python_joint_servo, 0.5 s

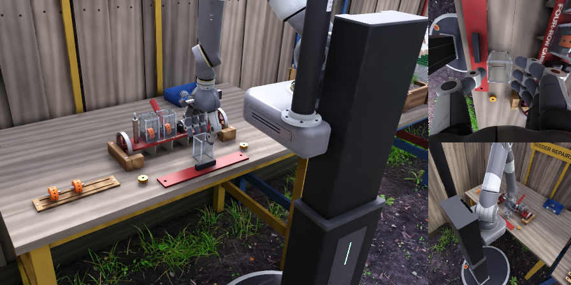R joints -37 37 -16 134 39 16 -28, 407 133 101, 1 0 -100, 100 8 1, 57, tips 0 -41 176, 30 39 178, 0 39 178, -30 39 178. Torso joints 899. Base. Camera -634 756 719, 74 -48 -47, -52 -85 4
arm.servo_j([-0.638, 0.642, -0.286, 2.333, 0.687, 0.284, -0.490])
arm.gripper.move(0.057)
arm.move_thumb(0.000, -0.041, 0.176)
arm.move_index(0.030, 0.039, 0.178)
arm.move_middle(0.000, 0.039, 0.178)
arm.move_ring(-0.030, 0.039, 0.178)
torso.move(0.899)
base.move(0.000, 0.000, 0.000)

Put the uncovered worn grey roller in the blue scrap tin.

arm.servo_j([-0.826, 0.505, -0.531, 2.274, 0.408, 0.563, -0.374])
arm.move_index(0.030, 0.040, 0.178)
arm.move_middle(0.000, 0.040, 0.178)
